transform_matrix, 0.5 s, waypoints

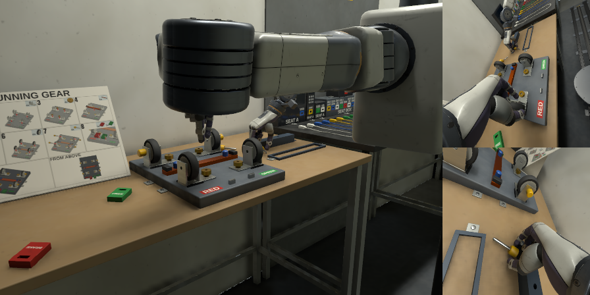R 575 -169 836, 0 0 -100, 57 82 0, 20, tips 15 23 124, 15 71 125, 7 43 74, -10 40 66, -21 39 60. L 401 286 990, 0 1 -100, -47 88 1, 16, tips 15 -25 125, 15 -68 126, 6 -43 74, -10 -40 66, -21 -39 59. Base. Camera -167 830 1164, 66 -70 -25, -73 -68 -2
right matrix: -0.818 0.575 0.002 0.575 0.575 0.818 -0.003 -0.169 -0.003 -0.002 -1.000 0.836; gripper: 0.020; thumb: 0.015 0.023 0.124; index: 0.015 0.071 0.125; middle: 0.007 0.043 0.074; ring: -0.010 0.040 0.066; little: -0.021 0.039 0.060
left matrix: -0.881 -0.472 -0.005 0.401 -0.472 0.881 0.005 0.286 0.002 0.007 -1.000 0.990; gripper: 0.016; thumb: 0.015 -0.025 0.125; index: 0.015 -0.068 0.126; middle: 0.006 -0.043 0.074; ring: -0.010 -0.040 0.066; little: -0.021 -0.039 0.059
base: 0.000 0.000 0.000

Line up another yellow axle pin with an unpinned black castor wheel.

right matrix: -0.818 0.575 0.002 0.575 0.575 0.818 -0.003 -0.169 -0.004 -0.001 -1.000 0.837; gripper: 0.009; thumb: 0.015 0.030 0.124; index: 0.015 0.063 0.125; middle: 0.006 0.043 0.074; ring: -0.010 0.040 0.067
left gripper: 0.015; thumb: 0.015 -0.024 0.125; middle: 0.006 -0.043 0.075
base: 0.000 0.000 -0.001
